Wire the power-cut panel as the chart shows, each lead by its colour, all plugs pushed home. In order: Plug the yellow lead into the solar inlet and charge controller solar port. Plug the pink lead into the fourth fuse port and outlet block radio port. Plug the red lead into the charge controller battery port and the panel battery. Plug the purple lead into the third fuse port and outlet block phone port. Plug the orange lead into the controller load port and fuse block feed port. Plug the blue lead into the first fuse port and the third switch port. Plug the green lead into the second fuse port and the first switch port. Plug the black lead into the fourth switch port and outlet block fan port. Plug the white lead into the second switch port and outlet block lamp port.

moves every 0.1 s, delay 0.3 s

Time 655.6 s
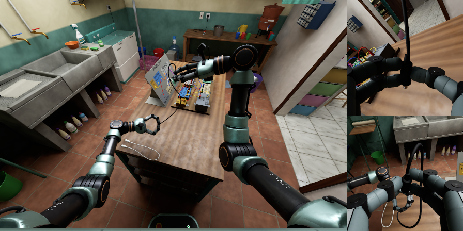C548 R502565361413541528533506594007t500489645i512512646m488512646e552602294 L480650364595517526512557419008t500514629i512489630m488489630e430622270 E500548

hold
hold
hold
hold
R501499499 L501498499
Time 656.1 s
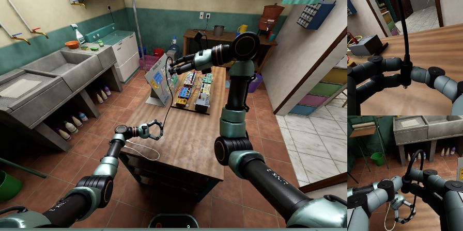C548 R499559360413541529534506594007t500489645i512512646m488512646e548599296 L483657361595518525516541410008t500514629i512489630m488489630e432622270 E500548

hold
R501499498
R501499498 L501499499
hold
Lt500490494i500509495m500509495
Lt500494501i500505501m500505501
Lt500513515i500484515m500484515
Lt500541520i500457520m500457520
Lt500556513i500449515m500448515
Lt500548503i500451502m500450502
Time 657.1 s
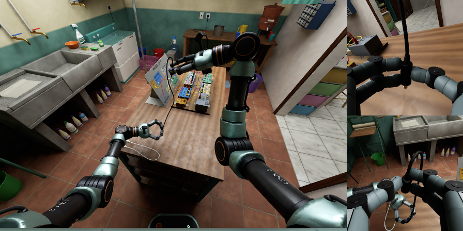C548 R499559360413541529534506594007t500489645i512512646m488512646e549599296 L483657361595518525516542410008t500514629i512489631m488489631e432622271 E500548

Li500471496m500471496
Lt500511497
Lt500504499
Lt500501500i500501500m500501500
L493499496497499498500t500486500i500510500m500510500
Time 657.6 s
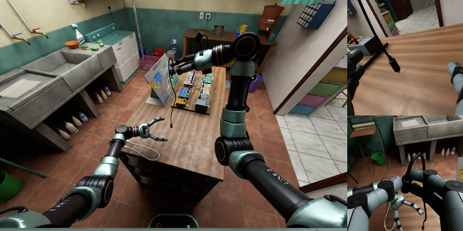C548 R499559360413541529534506594007t500489645i512512646m488512646e549599296 L483657361595518525516542410122t500571647i512432648m488431648e432622271 E500548

L484500493493498495500t500488500i500512500m500512500
L475500489488497492500t500489499i500511499m500511499
L468499487485496490500t500494499i500510499m500510499
L464498485484495489500t500495500i500511500m500511500
L464497484484495488500t500495500i500512500m500512500
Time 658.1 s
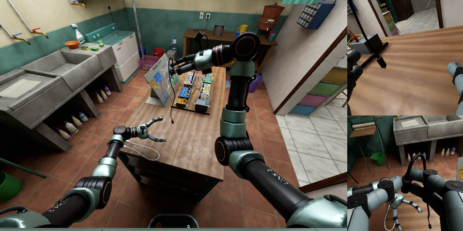C548 R499559360413541529534506594007t500489645i512512646m488512646e549599296 L479657360596515525519534408108t500563646i512437647m488437647e428623268 E500548

L470496487487497490500t500494500i500512500m500513500
L480496491491498493500t500493500i500512500m500512500
L489497494495499496500t500492500i500512500m500512500
Lt500492500i500512500m500512500
L500499499t500491500i500512500m500512500
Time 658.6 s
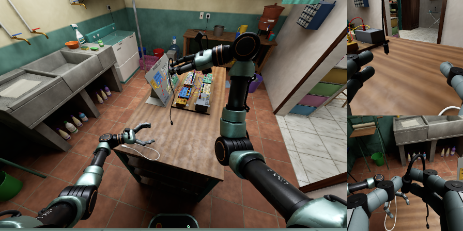C548 R499559360413541529534506594007t500489645i512512646m488512646e549599296 L462656353595505530529504405085t500555646i512453647m488454646e418623263 E500548

L501499499500500500500t500491500i500512500m500512500
Lt500491500i500511500m500511500
Lt500489500i500505500m500505500
Lt500488500i500504500m500504500
Lt500488500i500502500
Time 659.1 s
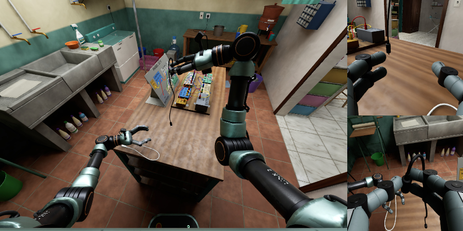C548 R499559360413541529534506594007t500489645i512512646m488512646e549599296 L460656352595503530530500405055t500543646i512470647m488470647e417623262 E500548

Lt500497499i500504499m500503499
Lt500491497i500509498m500509498
Lt500497499i500502500m500502500
Lt500489498i500505499m500505499
Lt500499501i500496501m500496501
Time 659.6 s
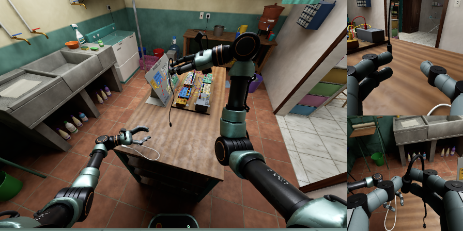C548 R499559360413541529534506594007t500489645i512512646m488512646e549599296 L460656352595503530530500405036t500529646i512476646m488476646e418623262 E500548

hold
hold
Lt500502501
hold
hold
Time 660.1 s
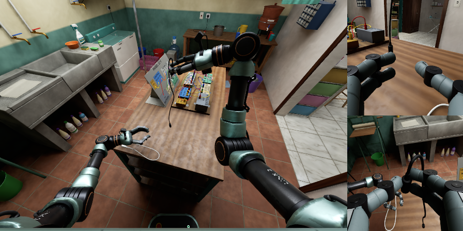C548 R499559360413541529534506594007t500489645i512512646m488512646e549599296 L460656352595503530530500405028t500523645i512478646m488478646e418623262 E500548

hold
hold
hold
hold
hold
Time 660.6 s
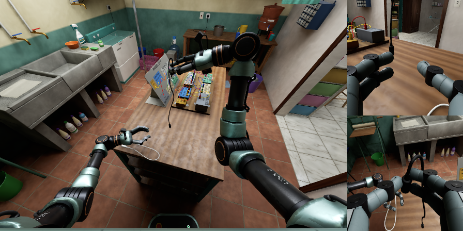C548 R499559360413541529534506594007t500489645i512512646m488512646e549599296 L460656352595503530530500405031t500525646i512477646m488477646e418623262 E500548

hold
hold
hold
hold
hold
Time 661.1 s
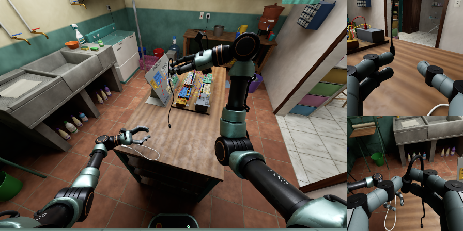C548 R499559360413541529534506594007t500489645i512512646m488512646e549599296 L460656352595503530530500405031t500525646i512477646m488477646e418623262 E500548

hold
hold
R499496497 L497498498
R497494495 L493498496
R495492493 L490496494
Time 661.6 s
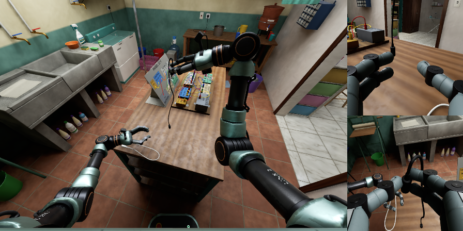C548 R499559360413541529534506594007t500489645i512512646m488512646e549599296 L460656352595503530530500405031t500525646i512477646m488477646e418623262 E500548

R493490492 L488494493
R493489492 L489492492
R493489492 L490490492500499500500
R494490491 L494488492
R495490491 L496487491
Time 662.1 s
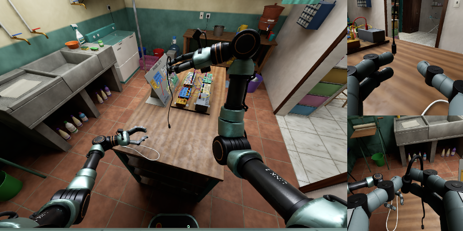C548 R497556358413541529534506594007t500489645i512512646m488512646e546598296 L456655351595504530530500405031t500525646i512477646m488477646e415623260 E500548

R495490491 L498486491
R495490492 L500487491
R496492493 L501489492500501500500
R497494495 L501492495
R499496497 L501495497
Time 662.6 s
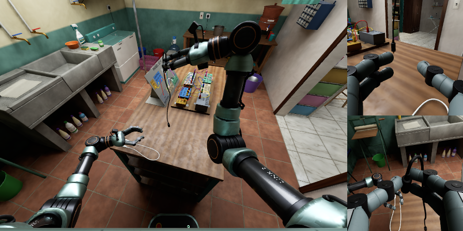C548 R493550354413541529534506594007t500489645i512512646m488512646e540595297 L452648347595504531531500405031t500525646i512477646m488477646e409624252 E500548

hold
hold
hold
hold
hold
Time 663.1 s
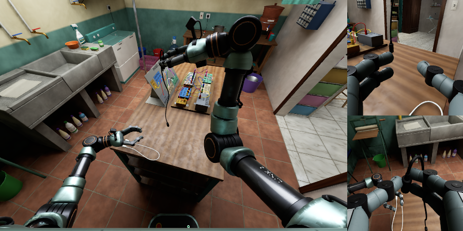C548 R492549353413541529534506594007t500489645i512512646m488512646e539594297 L452646345595504530530500405031t500525646i512477646m488477646e409624251 E500548

R502499498
hold
hold
hold
hold
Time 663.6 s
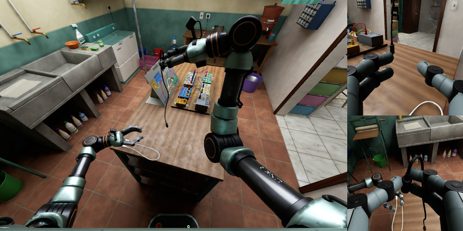C548 R492549353413541529534506594007t500489645i512512646m488512646e539594297 L452646345595504530530500405031t500525646i512477646m488477646e409624251 E500548

hold
hold
hold
hold
hold
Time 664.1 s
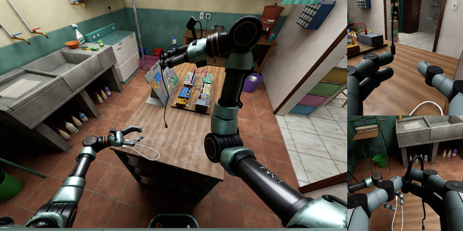C548 R492549353413541529534506594007t500489645i512512646m488512646e539594297 L452646345595504530530500405031t500525646i512477646m488477646e409624251 E500548

hold
hold
hold
hold
L502499500
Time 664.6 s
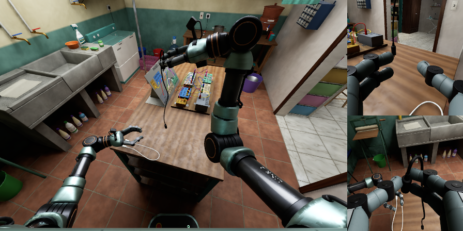C548 R492549353413541529534506594007t500489645i512512646m488512646e539594297 L452646345595504530530500405031t500525646i512477646m488477646e409624251 E500548

L510502507499500502500
L521505515498500505500
L532507523496500507500
L539507528496500508500
L543506528497500508500
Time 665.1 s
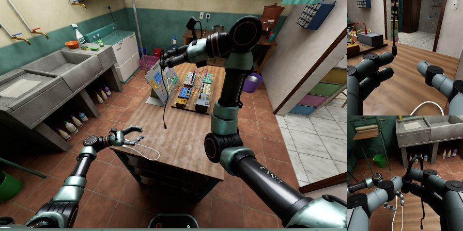C548 R492549353413541529534506594007t500489645i512512646m488512646e540594297 L455647347595506530530500405031t500525646i512477646m488477646e412625254 E500548

L543505525497500508500
L535504517498500506500
L525502509
L513501503
hold
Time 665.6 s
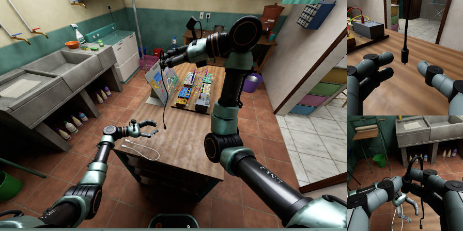C548 R492549352413541529534506594007t500489645i512512646m488512646e539594297 L473651360594519529530498405031t500525646i512477646m488477646e425624265 E500548

L500499499
hold
hold
hold
hold
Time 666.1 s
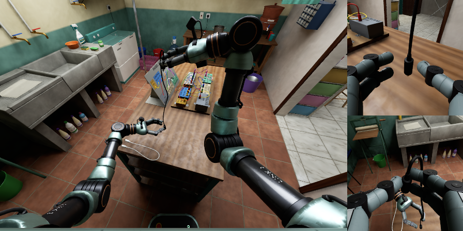C548 R492549352413541529534506594007t500489645i512512646m488512646e539594297 L480652363593521529530498405031t500525646i512477646m488477646e430623268 E500548

hold
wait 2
L507500499497500506500
L512501499495499510500t500496499i500502500m500502500
L510500499496499507500t500496500i500503500m500503500
Lt500495500i500505500m500504500
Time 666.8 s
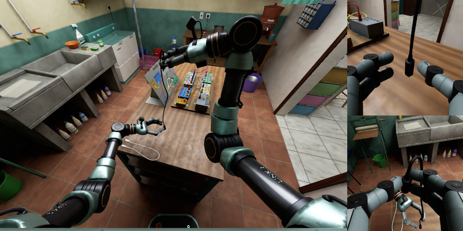C548 R492549352413541529534506594007t500489645i512512646m488512646e539594297 L480652363593522529530498405031t500525646i512477646m488477646e430623267 E500548

Lt500496500m500504500
Lt500495500i500504500m500504500
Lt500495500i500505500m500504500
Lt500496500m500504500
Lt500496500i500505500m500504500
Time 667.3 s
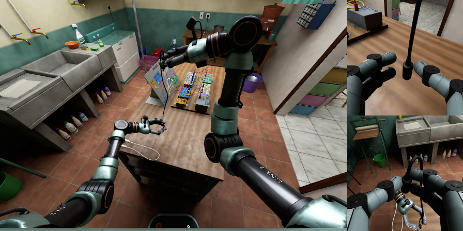C548 R492549352413541529534506594007t500489645i512512646m488512646e539594297 L483653363591531528531496405021t500519645i512481646m488481646e433624267 E500548

Lt500495500i500505500m500504500
Li500505500m500504500
Lt500495500i500505500m500505500
Lt500499500i500501500m500501500
Lt500495498i500503499m500503499
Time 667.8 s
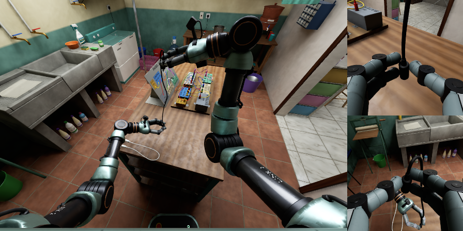C548 R492549352413541529534506594007t500489645i512512646m488512646e539594297 L483653363591531528531496405010t500513645i512487647m488485647e433624267 E500548

Lt500491495i500506497m500506497
Lt500489494i500508496m500508496
Lt500490495
Lt500490496m500509496
Lm500510497
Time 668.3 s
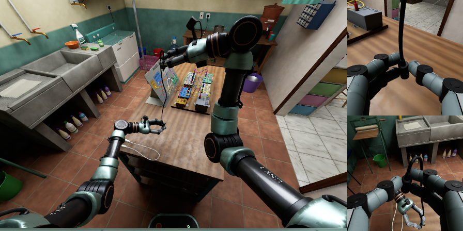C548 R492549352413541529534506594007t500489645i512512646m488512646e539594297 L483653363591531528531496405006t500511645i512489646m488486647e433624267 E500548

Lm500509497
hold
hold
R508511506 L491488503500500501500
R517524515t500515493i500490496m500488495 L481477509499499503500t500486493i500511496m500513495
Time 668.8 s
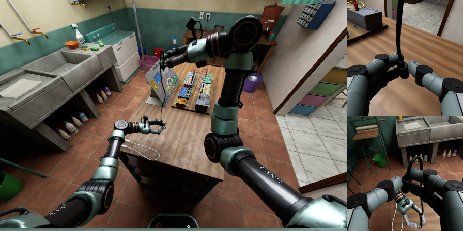C548 R492549352413541529534506594007t500489645i512512646m488512646e539594297 L483653363591531528531496405005t500511645i512490646m488486646e433624267 E500548

R525536523501502500500t500517491i500487495m500486494 L477465515498495508500t500483492i500513495m500515494
R529544528501504500500 L478458519497490514500
R529548528502507500500t500517491 L486458518497483518500t500483492
R528551528503510500500 L491458517499475518500
R525552526504513500500 L491458514503470514500
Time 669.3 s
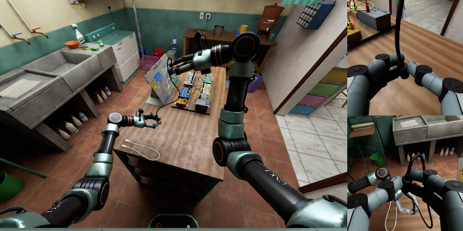C548 R501563362414541531536506593005t500490644i512512646m488512646e550601294 L474640369584542534538497408004t500510644i512491646m488486646e428622269 E500548

R523553524505515498500 L487456511506468509500
R521554522507518495500 L482454506508468504500
R519553519508519494500 L478453502509470501500
R515543513508517494500 L479461499508476499500
R511529507507514494500 L485472497507483499500
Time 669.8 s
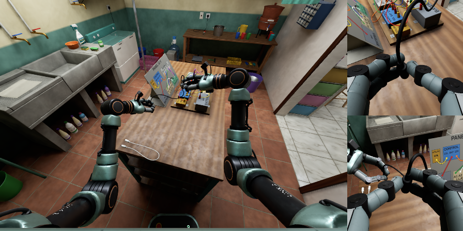C548 R513589376423540551555499584005t500490644i512512646m488512646e557612284 L467620377549555567575512435003t500509644i512491646m488486647e436624267 E500548

R506514503 L493486497504491499500
R502504500501503499500 L498496499
L500500500
hold
hold
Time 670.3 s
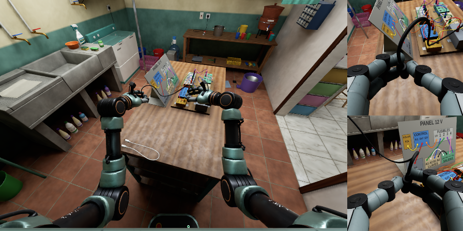C548 R520606382441539570572486568005t500490644i512512646m488512646e554622271 L459605378525546585592516464003t500509644i512491646m488486647e446626264 E500548

hold
R499498498 L501499498
R498498499
hold
R499498499
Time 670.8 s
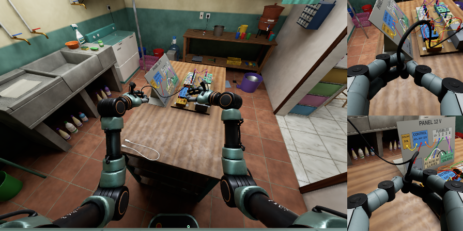C548 R520606382441539571572486568005t500490644i512512646m488512646e554622271 L459605378525546585592516464003t500509644i512491646m488486647e446626263 E500548

hold
hold
B500498499
B501490491
B502476479
L505499499500500501500 B504461467
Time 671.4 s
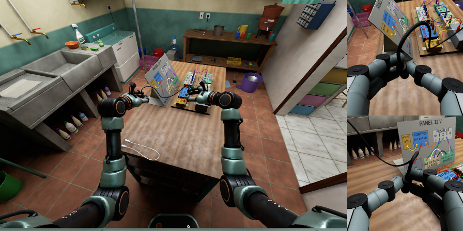C548 R519605382441539571572486568005t500490644i512512646m488512646e553622271 L459605378525546585592516464003t500509644i512491646m488486647e447626263 E500548

B504449458
B505442452
B504441451
B504443451
B503451458
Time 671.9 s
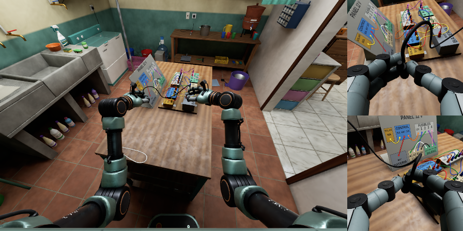C548 R520605382441539571572486568005t500490644i512512646m488512646e559622270 L460606378525546585592517464003t500509644i512491646m488486647e453625264 E500548

B503461466
B502475478
hold
hold
hold
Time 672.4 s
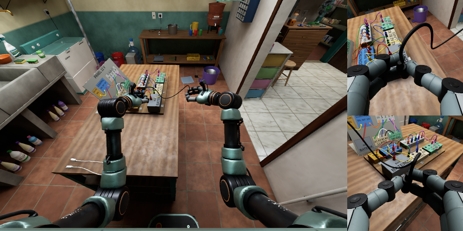C548 R519605382441539571572486568005t500490644i512512646m488512646e552622271 L458605377525546585592517464003t500509644i512491646m488486647e446626264 E500548

hold
hold
hold
L504498499
hold
